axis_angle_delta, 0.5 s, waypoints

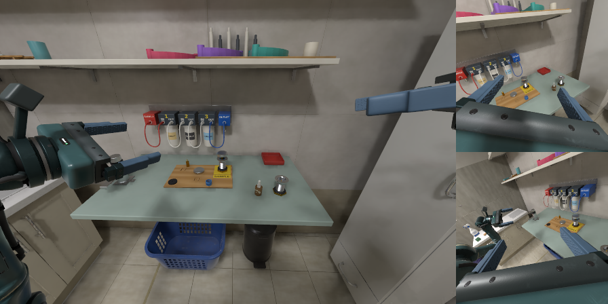R 317 -236 485, 60 76 -26, 76 -64 -12, 110. L 437 149 396, 79 -59 -16, -60 -71 -37, 110. Base. Camera 120 -11 521, 89 -10 -45, -11 -99 0

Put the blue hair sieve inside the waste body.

right position: 0.1 0.1 0.0; rotation: -0.37 0.76 0.53 0.1
left position: 0.1 0.0 0.0; rotation: -0.58 0.55 -0.60 0.1
base: 13.3 4.0 -3.4
